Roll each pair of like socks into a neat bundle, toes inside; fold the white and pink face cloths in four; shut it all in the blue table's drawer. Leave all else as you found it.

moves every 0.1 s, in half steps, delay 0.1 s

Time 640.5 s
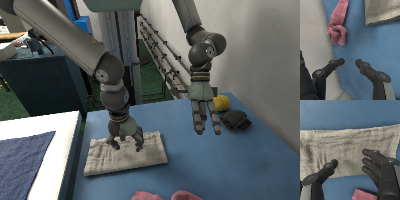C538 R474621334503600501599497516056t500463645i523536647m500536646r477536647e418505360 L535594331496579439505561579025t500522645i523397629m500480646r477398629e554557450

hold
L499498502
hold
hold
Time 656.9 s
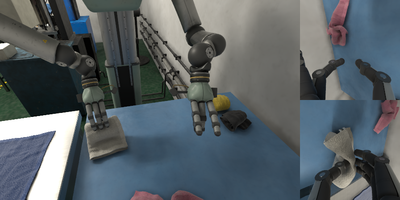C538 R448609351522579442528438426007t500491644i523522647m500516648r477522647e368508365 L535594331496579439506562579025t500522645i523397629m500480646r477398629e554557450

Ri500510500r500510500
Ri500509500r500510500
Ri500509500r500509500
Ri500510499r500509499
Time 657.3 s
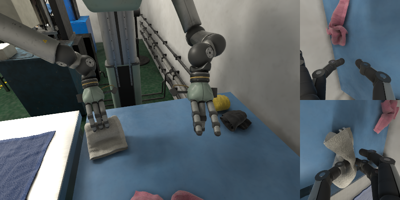C538 R448609351522579442528438426007t500491644i523532647m500516648r477533647e368508365 L535594331496579439506562579025t500522645i523397629m500480646r477398629e554557450

hold
hold
hold
hold
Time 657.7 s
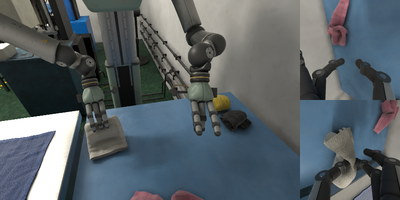C538 R448609351522579442528438426007t500491644i523541647m500516648r477540646e368508365 L535594331496579439506562579025t500522645i523397629m500480646r477398629e554557450

R499500504
hold
hold
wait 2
R499504512498500499500
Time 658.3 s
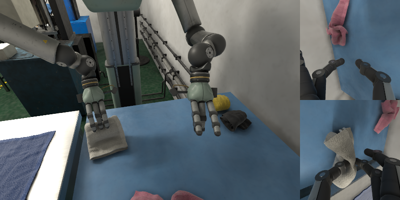C538 R448609351522579442528438426007t500491644i523541646m500516648r477541646e368508365 L535594331496579439506562579025t500522645i523397629m500480646r477398629e554557450

R496508524e501510502
R494508529496500499500e501512502
R492508529e506510502
R494508529496498499500e513506497
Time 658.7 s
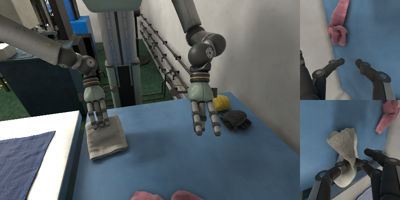C538 R447611356522578441528437428007t500491644i523541646m500516648r477541646e369510366 L535594331496579439506562579025t500522645i523397629m500480646r477398629e554557450

R495510528e518504495 L499498502
R495512528497500497500e524508494
R493512525
R493514525498500499500e518516501
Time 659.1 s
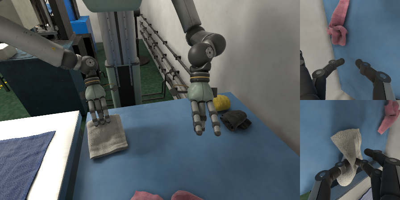C538 R446614361523576440527435429007t500491644i523541646m500516648r477541646e374511364 L535594331496579439506562579025t500522645i523397629m500480646r477398629e554557450

R496514524498498499500e508526508
R495516526496498499500e495542519
R493516525e488552528
R491514525496500499500e488548528
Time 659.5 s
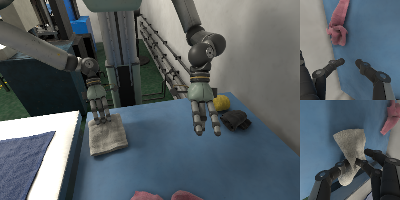C538 R445618366524575439528434430007t500491644i523541646m500516648r477541646e374519368 L535594331496579439506562579025t500522645i523397629m500480646r477398629e554557450

R492512523e493540525
R496508515e498524516
Re498510506
hold
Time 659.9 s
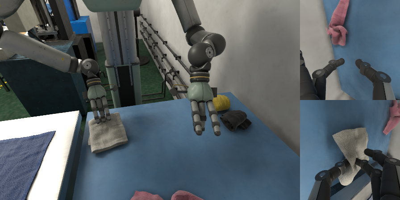C538 R444620369525575438528433431007t500491644i523541646m500516648r477541646e373525371 L535594331496579439506562579025t500522645i523397629m500480646r477398629e554557450

hold
hold
hold
R498504508496498499500e497514510
R497512512494498498500e499530520
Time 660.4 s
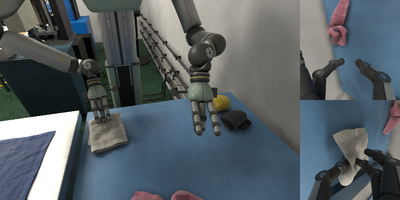C538 R444620369525574438528433431007t500491644i523541646m500516648r477541646e374526372 L535594331496579439506562579025t500522645i523397629m500480646r477398629e554557450

R496516515494498498500e500534523
R496514514495498497500e502532523
R496514514495498497500e503528519
R497516512492498498500e503528519
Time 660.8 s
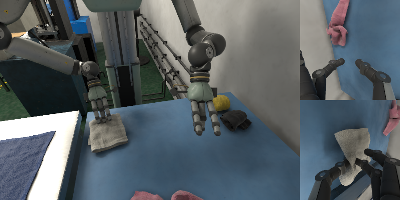C538 R444623372527572436528430434007t500491644i523541646m500516648r477541646e374533377 L535594331496579439506562579025t500522645i523397629m500480646r477398629e554557450

R497516512492498498500e502526521
R497516510495498497500e499522520
R498510508e497512512
R499502504498500499500
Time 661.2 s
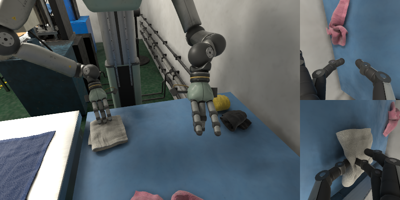C538 R444627373530568433528427437007t500491643i523541646m500516649r477541646e374538381 L535594331496579439506562579025t500522645i523397629m500480646r477398629e554557450

hold
hold
hold
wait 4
R502480494503500503500e474484495
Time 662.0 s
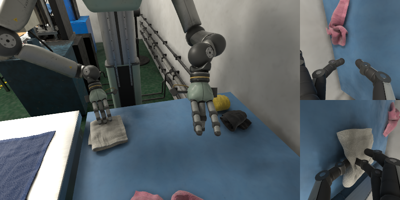C538 R444627373530568433528427438007t500491643i523541646m500516649r477541646e374538381 L535594331496579439506562579025t500522645i523397629m500480646r477398629e554557450

R504462486509500505500e455466490
R505454483510500503500e460452479
R507456481510498503500e467450477
R508458479509498505500
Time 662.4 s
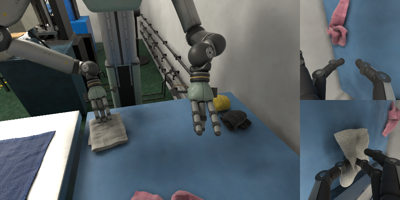C538 R444620370528573437529431434007t500491644i523541646m500516649r477541646e367529377 L535594331496579439506562579025t500522645i523397629m500480646r477398629e554557450

R509460475509500505500
R509462475510500503500
R509464475510498503500
R507464475509498505500
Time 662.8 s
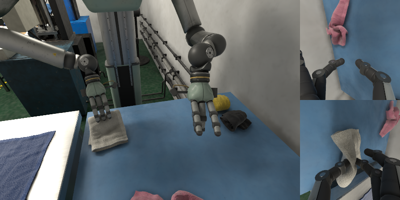C538 R447612365526578442531437429007t500491644i523541646m500516648r477541646e355524380 L535594331496579439506562579025t500522645i523397629m500480646r477398629e554558450

R505462472509498505500
R505464474509498505500
R507464473509498505500
R508466471509498505500
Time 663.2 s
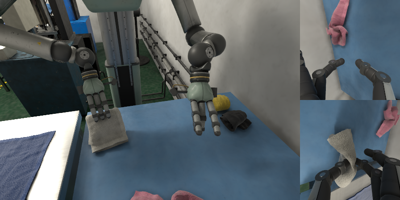C538 R448604359524582448534443425007t500491644i523541646m500516648r477541646e350527387 L535594331496579439506562579025t500522645i523397629m500480646r477398629e554558450

R506466469511496507500
R508468469512490508500
R509470465512486508500e539490465
R509472465512484509500
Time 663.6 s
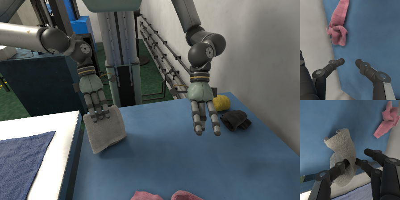C538 R450597352523587456540450423007t500491644i523541646m500515648r477541646e357529383 L535594331496579439506562579025t500522645i523397629m500480646r477398629e554557450

R511470466512482508500
R511470468512482508500e529464456
R510470470511484507500e527452453
R507480481507490506500
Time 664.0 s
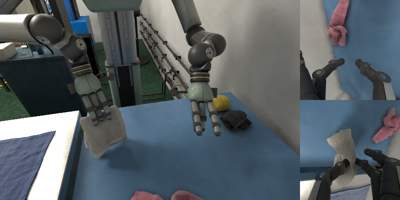C538 R452591344522592467552460424007t500491644i523541646m500515648r477541646e363522374 L535594331496579439506562579025t500522645i523397629m500480646r477398629e554557450

R501492496503496503500
hold
hold
hold
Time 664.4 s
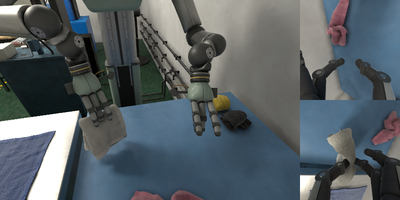C538 R453589343522593470555463425007t500491644i523541646m500515648r477541646e364521373 L535594331496579439506562579025t500522645i523397629m500480646r477398629e554557450

hold
hold
hold
hold
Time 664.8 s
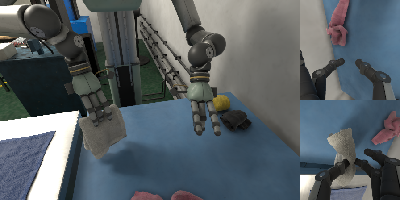C538 R453589343522593470555463425007t500491644i523541646m500515648r477541646e364521373 L535594331496579439506562579025t500522645i523397629m500480646r477398629e554557450

R499498502
hold
hold
hold
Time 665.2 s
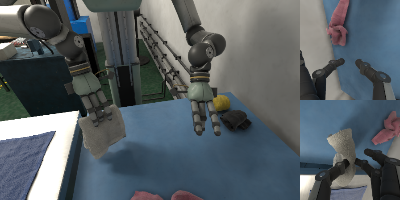C538 R453589343522593470555463425007t500491644i523541646m500515648r477541646e364521373 L535594331496579439506562579025t500522645i523397629m500480646r477398629e554557450

hold
hold
hold
hold
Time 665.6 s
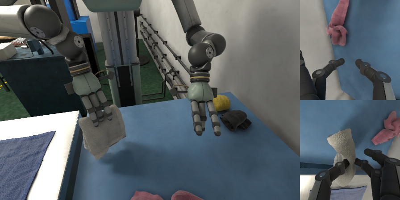C538 R453589343522593470555463425007t500491644i523541646m500515648r477541646e364521373 L535594331496579439506562579025t500522645i523397629m500480646r477398629e554557450

hold
hold
hold
hold
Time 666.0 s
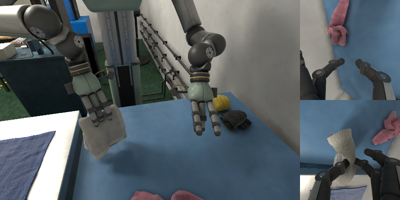C538 R453589343522593470555463425007t500491644i523541646m500515648r477541646e364521373 L535594331496579439506562579025t500522645i523397629m500480646r477398629e554557450

hold
hold
hold
hold
